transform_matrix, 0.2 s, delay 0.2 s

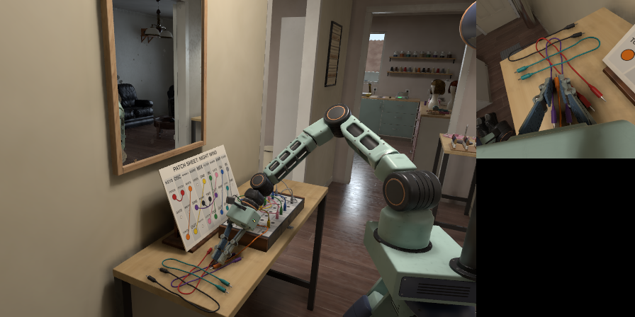R 554 -79 839, 44 55 -71, 78 -62 1, 18. Base. Camera 430 883 1450, 8 -96 -28, -100 -9 3
matrix: 0.441 0.782 0.441 0.554 0.560 -0.624 0.545 -0.079 0.701 0.007 -0.713 0.839; gripper: 0.018
base: 0.000 0.000 0.000

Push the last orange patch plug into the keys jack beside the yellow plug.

matrix: 0.462 0.761 0.456 0.555 0.540 -0.649 0.536 -0.079 0.704 -0.001 -0.710 0.823
